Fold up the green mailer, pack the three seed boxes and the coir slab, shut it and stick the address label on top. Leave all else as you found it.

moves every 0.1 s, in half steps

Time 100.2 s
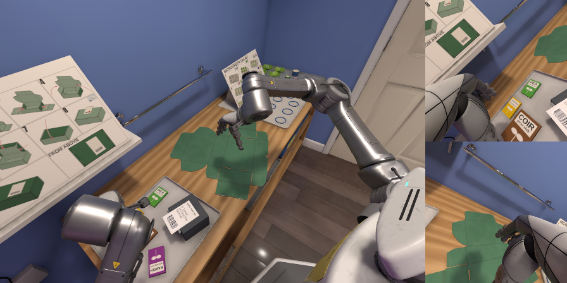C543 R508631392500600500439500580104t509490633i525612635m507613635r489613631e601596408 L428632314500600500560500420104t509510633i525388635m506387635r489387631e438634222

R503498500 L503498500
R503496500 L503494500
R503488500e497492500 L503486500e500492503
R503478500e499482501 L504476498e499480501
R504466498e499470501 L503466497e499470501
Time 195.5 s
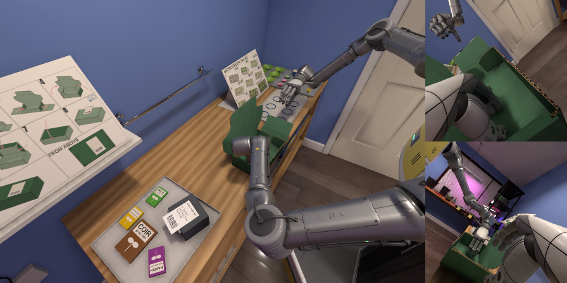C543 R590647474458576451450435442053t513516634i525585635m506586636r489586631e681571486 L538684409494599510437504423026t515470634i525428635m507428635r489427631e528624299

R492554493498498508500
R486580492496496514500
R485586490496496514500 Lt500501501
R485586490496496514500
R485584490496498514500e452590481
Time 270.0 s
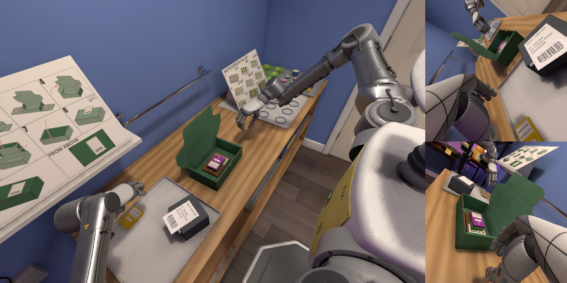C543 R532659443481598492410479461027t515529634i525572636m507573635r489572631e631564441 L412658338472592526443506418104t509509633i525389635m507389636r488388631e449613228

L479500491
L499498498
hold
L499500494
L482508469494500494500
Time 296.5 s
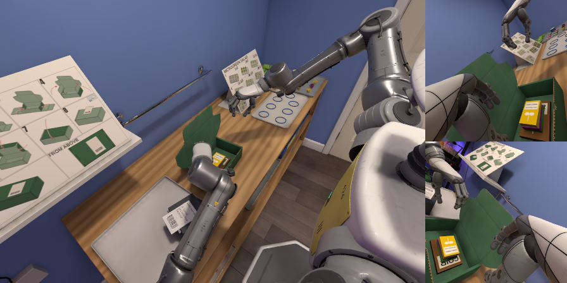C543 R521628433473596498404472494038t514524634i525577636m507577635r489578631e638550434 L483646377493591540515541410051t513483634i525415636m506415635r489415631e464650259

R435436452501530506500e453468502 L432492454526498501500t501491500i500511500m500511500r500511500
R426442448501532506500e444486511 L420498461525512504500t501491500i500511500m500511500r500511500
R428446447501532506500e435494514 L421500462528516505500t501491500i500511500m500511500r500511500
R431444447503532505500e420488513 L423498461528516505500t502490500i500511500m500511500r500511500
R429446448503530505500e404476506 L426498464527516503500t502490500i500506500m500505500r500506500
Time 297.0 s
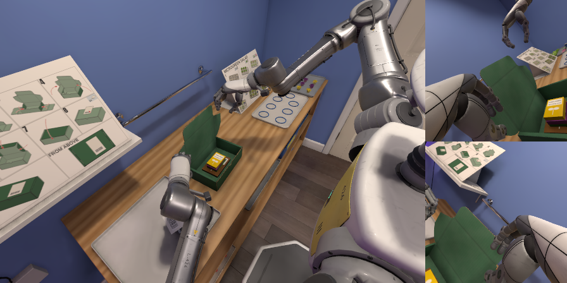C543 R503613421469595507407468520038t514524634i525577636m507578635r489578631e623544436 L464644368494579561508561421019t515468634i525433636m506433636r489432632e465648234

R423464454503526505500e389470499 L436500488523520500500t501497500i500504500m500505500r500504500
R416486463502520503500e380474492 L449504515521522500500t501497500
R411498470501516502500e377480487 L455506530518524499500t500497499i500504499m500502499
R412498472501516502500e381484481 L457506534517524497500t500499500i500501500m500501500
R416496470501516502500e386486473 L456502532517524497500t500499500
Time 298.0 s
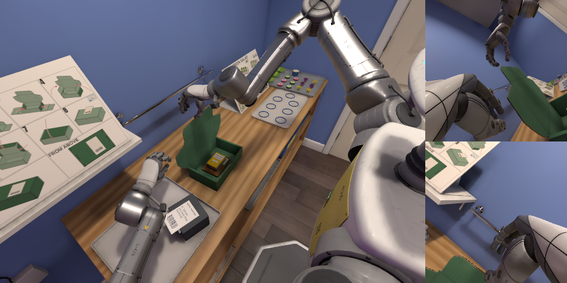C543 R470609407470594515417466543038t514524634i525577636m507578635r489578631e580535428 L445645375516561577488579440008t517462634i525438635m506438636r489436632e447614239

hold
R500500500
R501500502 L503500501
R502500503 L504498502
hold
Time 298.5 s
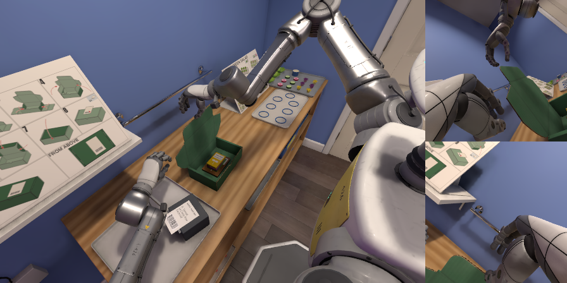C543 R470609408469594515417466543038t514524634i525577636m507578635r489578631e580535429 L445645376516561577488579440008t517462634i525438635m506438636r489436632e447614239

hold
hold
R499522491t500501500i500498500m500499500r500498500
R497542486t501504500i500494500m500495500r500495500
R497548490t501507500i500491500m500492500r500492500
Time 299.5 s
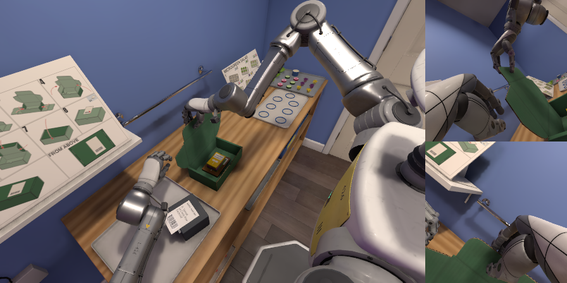C543 R470622406470594516417466543012t516535635i525563636m507564635r489565632e574543431 L446645377516561577488579440008t517462634i525438635m506438636r489436632e447614240

Rt501506500i499493500m500495500r500494500 L512498516
Rt501506500i499494500m500495500r500494500 L510498517
Rt501506500m500495500r500494500 L513498518
Rt501510497i499493497m499498499r500493500 L513498518
Rt503526489i497485493m499495497 L512498516
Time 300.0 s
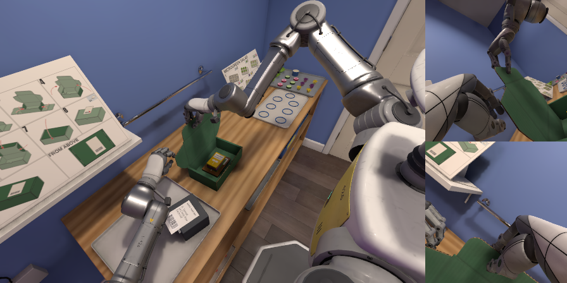C543 R470622406470594515417466543002t517539636i525557637m507556635r489556632e574543431 L448646381517561577487579440008t517462634i525438635m506438636r489436632e447616244

R503500501t505539479i495478488m499492494 L510498517
Rt505540477i495478488m499491494r500492496 L512498516
Rt505539478i494476488m499490494r500490495 L512498516
R503500498t505538479i494476488
R502504499t505538479m500490495
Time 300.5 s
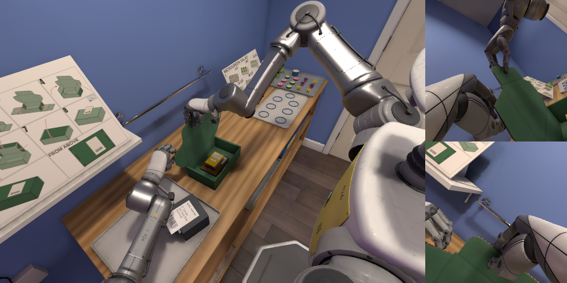C543 R470622406470594515416466543000t517543634i526556636m505556634r489554632e574543431 L450646386517561577487579440008t517462634i525438635m506438636r489436632e447619247

R502508499t505539479
R502510499t504539479 L505498497
R502510499t504539479 L524498482499498498500
Rt504539479 L543500466499496498500
Rt504539479 L554498465500494500500
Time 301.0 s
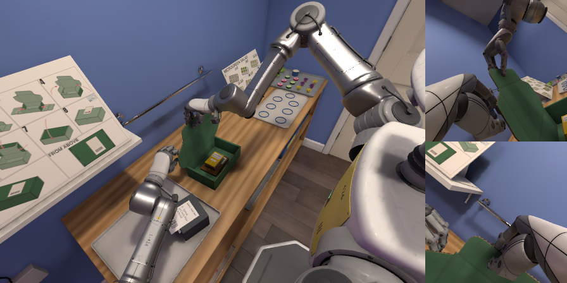C543 R470622406469594515416466543000t517543634i525556636m505555634r489554632e574544431 L454646382516562577489579439008t517462634i525437635m506438636r489436632e450624242

Rt504539479m501491496 L556498477501494502500
Rt504539479 L557498495501494502500
Rt504539479 L562498511500492500500
Rt503538479 L563498529500480500500i501498501
Rt503538479 L556498537501462502500
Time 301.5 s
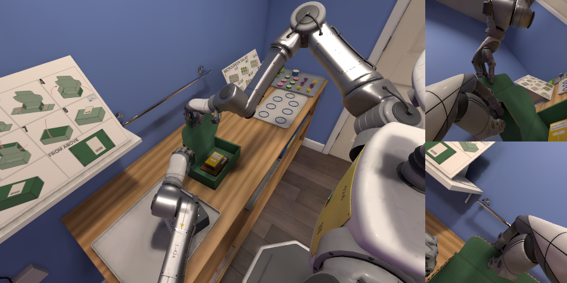C543 R470622406469594516417466543000t517543634i525556636m506556634r489554632e574544431 L467645381511562578493578438007t517462634i524439635m506438636r489436632e466651242

Rt503538480 L540498542503450501500i501497501
Rt503538480r500490495 L527498542503448501500
Rt503538480 L516500539500454500500i500497501
Rt503538480 L510500533498462501500m501498500e616540586
Rt503538480 L506500519500476500500i499500500e561516550
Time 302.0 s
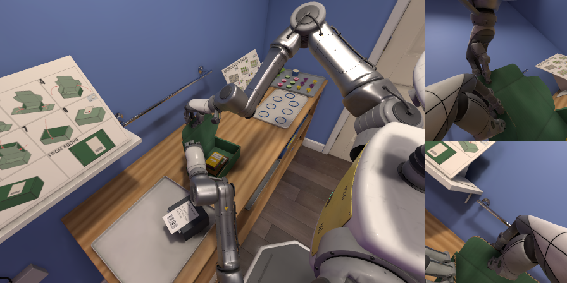C543 R470622406469594515417465543000t517543634i525556636m506556634r488554632e574544431 L473645391478562575519578441008t517462634i525436636m506439635r489436632e508679267

Rt503538480 Lm501497500e524506521
Rt503538480 Lm500496501
Rt502538480r501490495 L501498502i500501500
Rt502538480m500492496 L500498504
Rt502538480 L495500512500496504500m500496502e503498514
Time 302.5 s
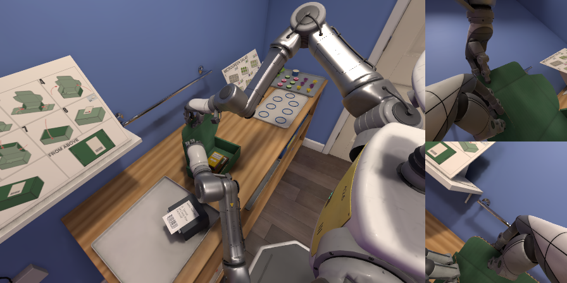C543 R470622406469594516417465543000t517543634i525556636m506556634r488554632e574544431 L473645392475562574521579442008t517462634i524437636m506439634r489436632e511680269

Rt502538480r501489494 L491500521501490506500e508496523
Rt502538480 L490500519502492503500m500496502e499496519
Rt502538480 L491500512e484494509
Rt502538480 L491500508e476492502
Rt501538480 L490500503500504500500m500502499r500496501e462488490
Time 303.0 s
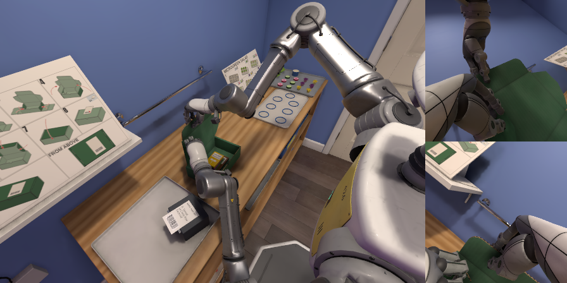C543 R470622406469594516417465543000t517543634i525556636m507555634r487554632e574544431 L471645396470560574522580444009t517462634i524437636m506435636r489440630e511679272

Rt501538480 L493502476500522500500r500495502e408474440
Rt500529486i496481491m499494497r502492496 L498502448500542500500m500502499r500494502e353448388
Rt500510496i499493497m500498499r501497499 L493500435499548498500r500495502e343426378
R501506497t500499500i501500500m500501500r499500500 L484500440499542498500r500499500
R502502499i501501500r499501500 L479498447499538498500r500501500
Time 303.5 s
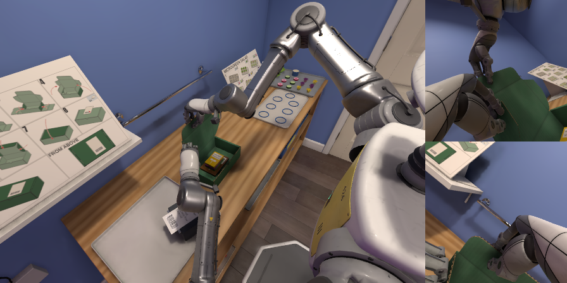C543 R470622406469594516417466543000t517541634i525557636m507556634r488554632e574544431 L470646386492560579504580440008t517462634i524438636m506437635r489435632e482666250

R503498498i500501500m500501500 L480492449496534500500t500502500i500498500m500498500r500500499
R506474499t500500499m500501500r500501500 L492462449479526500500t499505500i500494500m500495500r500496500
R510448501t500498500i500502500m500503500r500503499e520466491 L507430452462518501500t499508500i500491500m500492500r500493500
R514432504t499494500i500509500m500507500r500508499e527456487 L519412452451512503500t498510500i500490500m500490500r500490500
R519438510501498502500t500497500i499505499m500503500r501505500e535464494 L520414459451506503500t498510500i500490500m500490500r500490500
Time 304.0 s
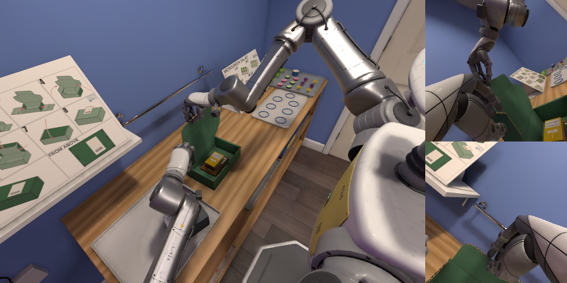C543 R471614407470594516417466543007t516538634i525561636m507560634r487559631e578538430 L470635374506576565491565425024t515469634i524429636m506429635r489428631e453628237

R539468533501486506500t500500501m500502500r501505500 L517428490461492500500
R565500557501472511500i500498500m500500501 L515440526473476497500r500497500
R582520575501464513500t500502500 L517448550482466497500
R586522578502462515500 L516446553486462499500
R583520572502462515500 L516446548487462501500
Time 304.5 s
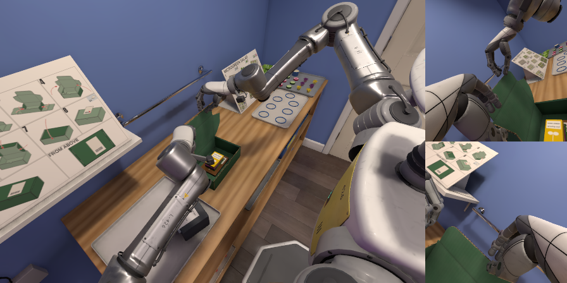C543 R485612421458590509413457523008t517538634i525563636m507563635r488564631e607549439 L473620378498589545509545411038t514476634i524422636m506422635r489422631e445611253

R579518565502464515500m499500500 L514448545487462501500
R567516556501470511500 L510458538488470500500
R554516545502476508500 L508468530491476500500
R540512534501480506500 L504474523491480500500
R538514534500482507500 L504474523493480500500
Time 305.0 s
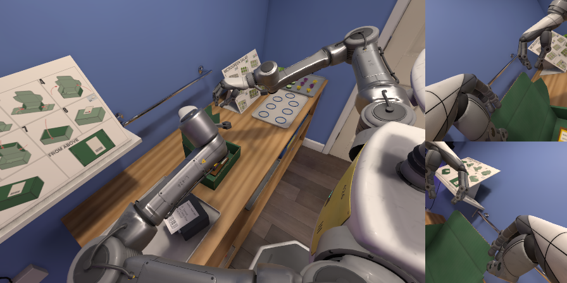C543 R500616434449586500414449500008t517538634i525562636m506563636r488564631e632567441 L475611388488593534533536413038t514476634i524422636m506422635r489422631e445603276

R531526533498482508500 L508482539496478500500
R523540535498480508500 L513492555498474501500
R517548534496480509500 L512498565501472502500e531484591
R517558538497478511500 L511498576501466502500
R522570547497474515500 L513496592501458502500
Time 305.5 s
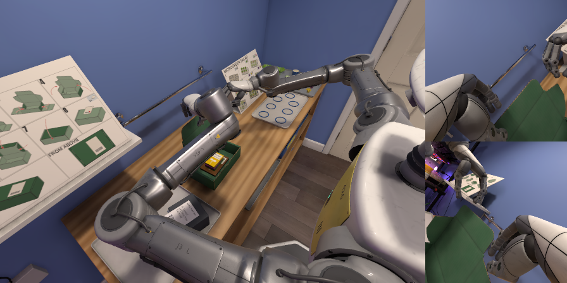C543 R506626443443582489420442486008t517538634i525562636m506563636r488564631e639591441 L477609402481594528553534422038t514476634i524422636m506422635r489422631e451598298

R526578554496470516500 L519496606501454502500
R528582558496468516500 L521498613501452502500e594464633
R502566552494466517500 L515496583501464502500e576460597
R462542542492466518500 L506496535501482502500
R431522533489466518500
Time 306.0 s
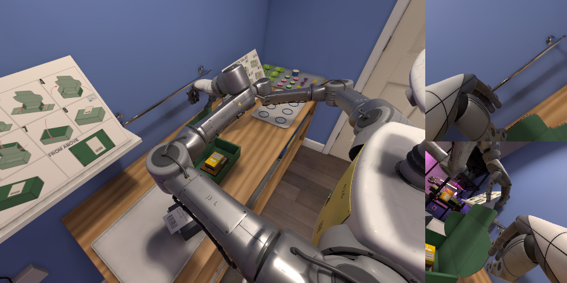C543 R508643457437570467437429469008t517538634i525562636m506563636r488564631e627615441 L481609425473594519575534443038t514476634i524422636m506422635r489422631e469591324

R424514528491466517500
R438510521492472514500
R468504509 L504498500
R490496499500496500500
hold
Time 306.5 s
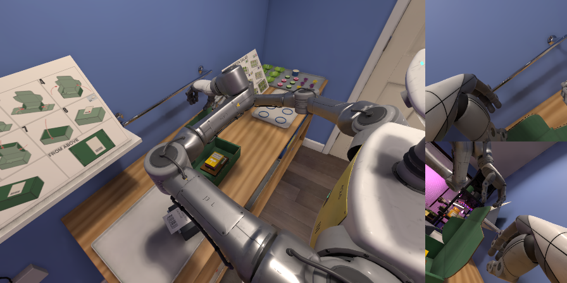C543 R497646462438561451452421463008t517538634i525562636m506563636r488564631e599622440 L480609425473594520575534443038t514476634i524422636m506422635r489422631e469591324

hold
hold
hold
R499498494 L497498495
R500496491 L496496493
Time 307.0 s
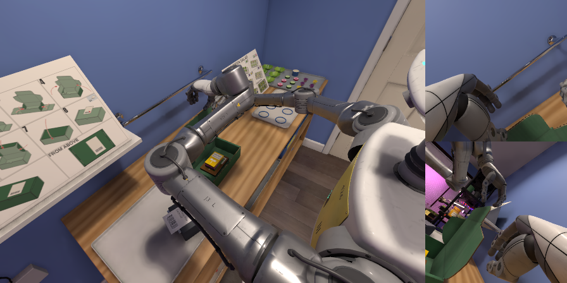C543 R496646461438562451451421463008t517538634i525562636m506563636r488564631e598621440 L480609424473594520575534443038t514476634i524422636m506422635r489422631e469591324

hold
R500496496
hold
hold
L507522505500504500500t501496500i500503500m500502500r500503500
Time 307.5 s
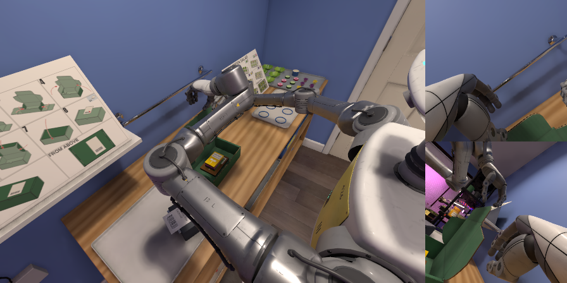C543 R496646461438562452451421463008t517538634i525562636m506563636r488564631e598621440 L479609424473594520575534443038t514476634i524422636m506422635r489422631e469591323

L512544514500508500500t501493500i500507500m500506500r500506500
L509548511t502490500i500510500m500509500r500509500
L504536502503504501500t502489500i500511500m500510500r500510500
L501532497t501496500i500506500m500505500r500505500e498514497
L500528496t501497500i500506500m500505500r500506500e501516497
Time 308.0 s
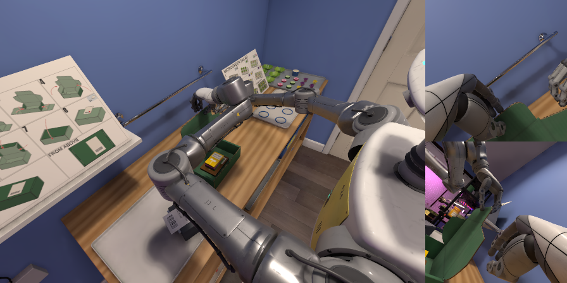C543 R496646461438562452451421463008t517538634i525562636m506563636r488564631e598621440 L481619427473594522572535440014t516464634i524435636m506433635r489433631e469597323

R499496489501500502500 L500518496t501496500i500506500m500505500r500505500e503510501
R496496484501502502500 Li500506500m500505500r500506500
R494498481 Lt501496500i500507499m500505500r500506500
R493496479501502502500 Lt501496500i500506499m500505500r500506500
R491496480501502502500 Lt500499500i500502500m500505500r500505500
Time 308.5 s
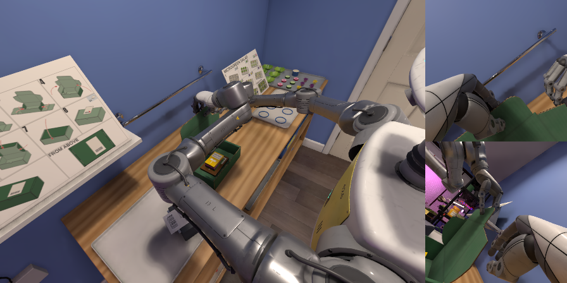C543 R495645458437561453451421463008t517538634i525562636m506563636r488564631e600621440 L481622426473594522572535440003t517461635i525442636m506441635r489442632e469598323

R492496482501502502500 Lt500498499i500502499m500500499r500504500
R492498482501502502500 Lt502483494i498510496m500503498r500504500
R492498482501504502500 Lt504469486i496518492m499507496
R493498479 Lt505460478i495523488m499510495r500508496
R494496481501502502500 Lt505462479i496524488
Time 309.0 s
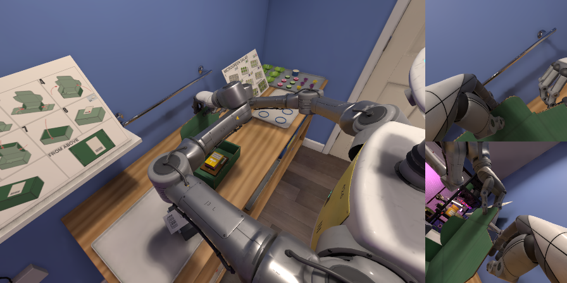C543 R492645455435561454451421463008t517538634i525562636m506563636r488564631e603623439 L481622426473594522572534440000t517458634i522443635m506444634r489445633e469598323

L501500497t505463479i497524487m500509495r500509496
L501504497t504463480r500507497
R501498497 L501506497t504463480
R504498495 L501508497t504463480i494524488r501508496
R526500485500502500500 L499510498t504463480
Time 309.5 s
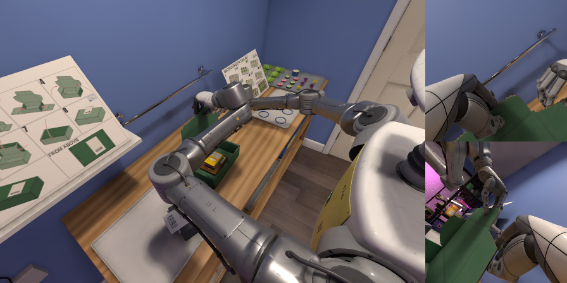C543 R492645453434561455452421463008t517538634i525562636m506563636r488564631e604623439 L481622426473594522572535441000t517457633i525443636m506444634r488446632e469598323

R548502475500504500500 Lt504463480
R554502465501506502500 Lt504463480i494524487r500507496
R542500457501506502500 Lt504463480
R526500448500506500500 Lt504463480
R512500440498508501500 Lt504463480
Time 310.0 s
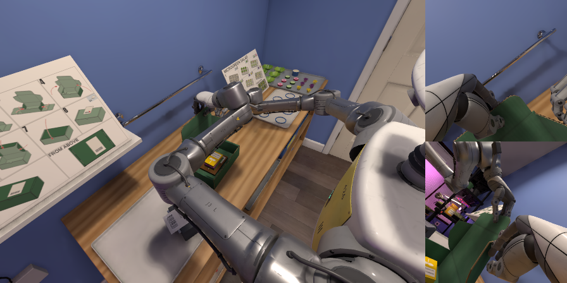C543 R502646445432561459450421466008t517538634i524561635m506563636r488564631e622624438 L481622426473594522572535440000t517457633i525444635m506444634r489446631e469598323

R497500435498522501500 Lt504463481
R486500435499538503500i501502500 Lt504464481
R478498441499546503500i501503500 Lt503464481
R472498451499546503500i501504501 Lt503464481
R470498464498542501500 Lt503464481
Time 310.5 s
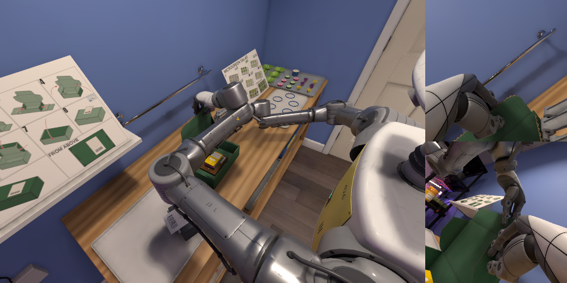C543 R498646432422560481442420484007t517538634i525563635m506561635r488564631e634635430 L481622426473594522572535440000t517457633i525443636m506444634r489446631e469599323

R473498474498536501500 Lt503464481
R482498485501522502500i499499500m501503501 Lt503464481
R493498492501510502500 Lt503464481
Rm501504501 Lt503464481
R499498498 Lt503464481
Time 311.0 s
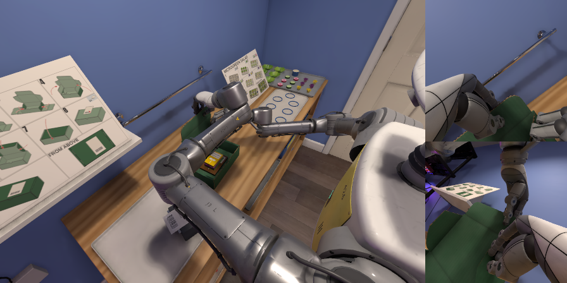C543 R494646429420560495441420495008t517538634i525563636m507561635r488564631e634644424 L481622426473594522572535440000t517457633i525443636m506444634r489446631e469599323

R496498498 Lt503464481
R488498500500504500500m500504501 Lt503464481
R479498500500508500500 Lt503464481
R479496503 Lt503464481
R484498504r501501501 Lt503464481
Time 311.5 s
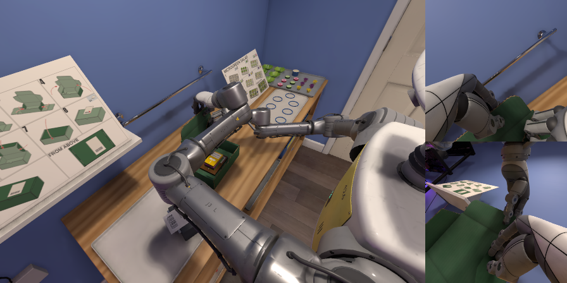C543 R492645430420559498441420497009t517538634i525563636m507564635r488561630e631646423 L481622426473594523572535441000t517457633i525443636m506444634r489446631e469599323

R487500505m500501501 Lt502464481i494525487
R492500507500496500500m500498500r500504502 Lt502464481
R518502511502478499500r500506503 Lt502464481
R546504520501458497500r499507503 Lt502464481
R553502532501454497500r499506502 Lt502464481
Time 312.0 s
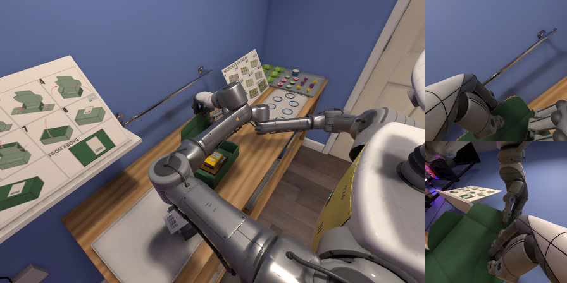C543 R495646432421560487442420487009t517538634i524563636m507563636r489563632e633639428 L481622426473594523572535441000t517457633i525443636m506444633r489446631e469599323

R545498539501458497500r499502501 Lt502464481
R539498540501464497500r500499499 Lt502464481
R540500537501466497500r500497499 Lt502464481
R549516513500476493500 Lt502464481
R560532489501486490500 Lt502464481
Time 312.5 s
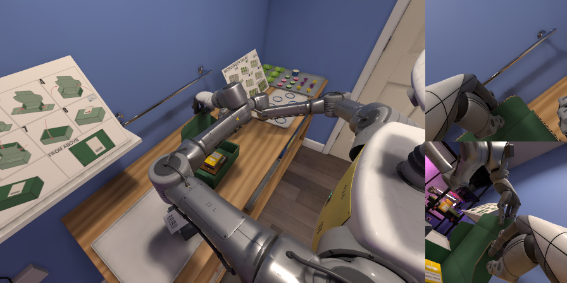C543 R506647439429561465447421470008t517538634i524563635m507563636r488564632e632625436 L481622426473594522572535440000t517457633i525444636m506444633r489446631e469598323

R568542475502490487500 Lt502464481
R564540475502492487500 Lt502464481
R538526483 Lt502464481
L499508498t502465481
Lt501465481
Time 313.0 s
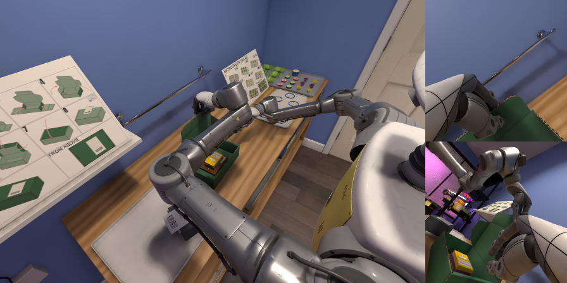C543 R518655434436567462443425466008t517538634i524563635m507563636r488563631e640622434 L481622426473594522572535440000t517457633i525444636m506445633r489446631e469599323

Lt501465481
R502498499 Lt501465481m499508496
Lt501465481
R502498499 Lt501465481
R503498501 Lt501465482
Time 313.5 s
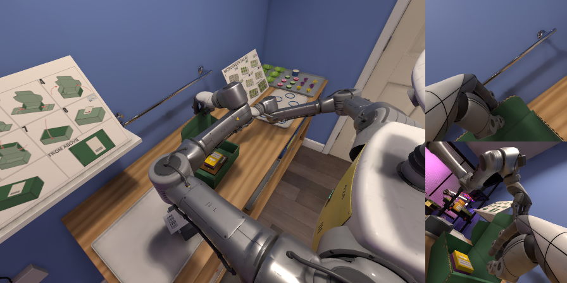C543 R518655435436567462443425466008t517538634i524563635m507563636r488563631e640622434 L481622426473594522572535440000t517457633i525444636m505445633r489446631e469599323

Lt501465482
Lt501465482
Lt501465482
Lt501465482
R502498499i500501500 Lt501465482
Rt501507499i501510502m500506502r500501500 Lt500465482
Rt505527494i504547499m500528505r500517504 Lt500465481i494525486
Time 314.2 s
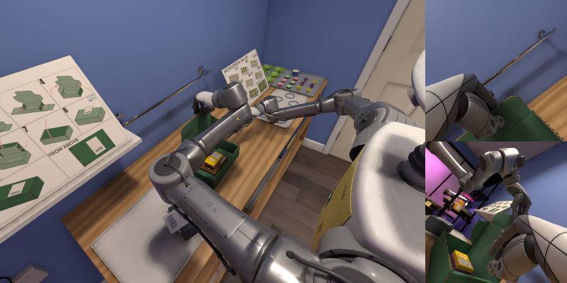C543 R519655435436567462443425466009t517540634i525565636m507564636r488563632e641621434 L481622426473594522572535440000t517457633i525444636m505445633r489446631e469599323

Rt510550481i504569487m500571497r498548502 Lt500465482
Rt512555470i503574468m498585480r495571488 Lt500465482
Rt509540473m498562476r494567475 Lt500465482
Rt505519484i500521482 Lt500465482
Rt501503497i499503498m499510491 Lt500465482
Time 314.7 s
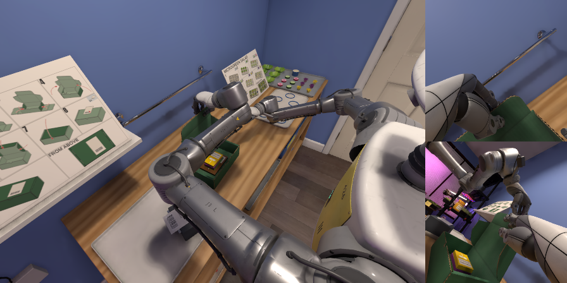C543 R519655435436567462443425466037t529600606i529651609m505656620r483643618e641621434 L481622426473594522572535440000t517457633i525444635m505445633r489446631e469599323

Rt499497502i496490511m499497502r499505495 Lt500465482
Rt497486503i490457528m499453519r500477514 Lt500465482
Rt495469495i491423529m500403502r503427515 Lt499465482
Rt494455485i495417514m502401461r507399479 Lt499465482
Rt495459482m503442447r507425449 Lt499465482
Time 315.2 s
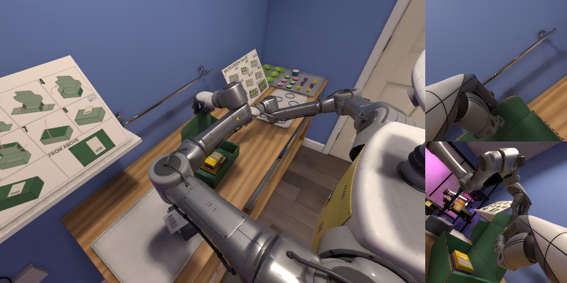C543 R519655435436567462443426466000t525570604i518584639m505563618r485575623e641621434 L481622426473594522572535441000t517457633i525444635m505445633r489446631e469599323

Ri501469496m502483466r504468452 Lt499465482
Rt500494494 Lt499465482
Rt500497498i500495499m500499495r500499493 Lt499465482
R497502495t500498499r500500495 Lt499465482i494526486
R489518485500498500500 Lt499465482
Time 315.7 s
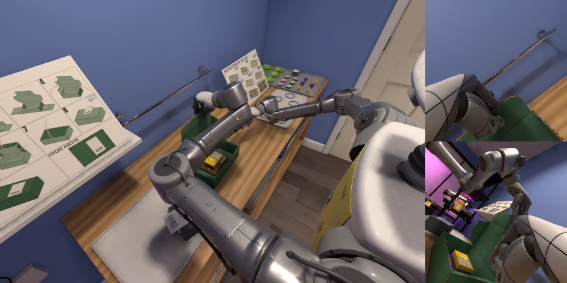C543 R519656435436567462443425466000t523549587i519552635m507547581r489543573e641622434 L481622426473594522572535441000t517457633i525444635m505445633r489446631e469599323

R480536477500496500500 Lt499465482
R475546473502496499500 Lt498465482
R475544473502496499500 Lt498465482
R485534481 Lt498465482
R495526491 Lt498465482
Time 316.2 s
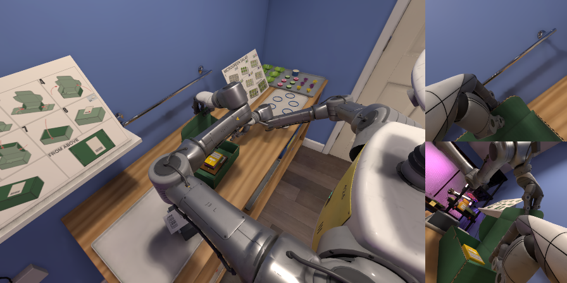C543 R514665429437567460444426464000t523548587i519550634m507547580r489543572e635629433 L481622426473594522572535440000t517457633i525444635m505445633r489446631e469599323

R501520497 Lt498466482
R502518499 L501508497502498503500t498466482
L505508493514498520500t498466482
R499508498 L512510489527496535500t498465482
L514510488535496545500t498465482
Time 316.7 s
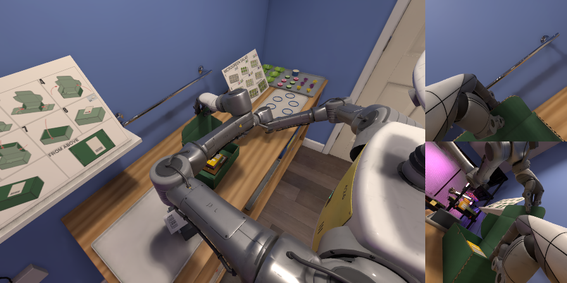C543 R514669429437567460444426464000t523548587i518554635m507547580r489543572e634631432 L482622426462587531568549446000t517457633i525444635m505444634r489446631e469601322

L512510489537496545500t497465482e509522504
L511510491533496541500t497465482r500508496e510514506
Ri500497499 L511510491527498535500t497465482
L511510491525500532500t497465482
Ri500496499 L510512490525500532500t497465482r501509495
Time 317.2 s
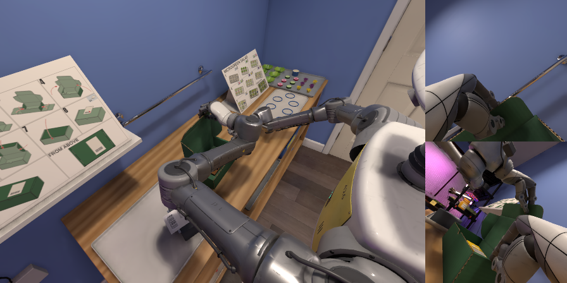C543 R514669429437567460444426464000t523548587i518554635m507547580r489543572e634631433 L484624424436559549547581464000t517458634i525444635m505444634r488445632e471606323

Ri501495498 L514518488529500534500t497465482
L519528485530500536500t497465482
L519542485530500536500t497465482r500508496
L513554490528500532500t496466482e534562503
Ri501493498 L499558498525500532500t496466483e538576499
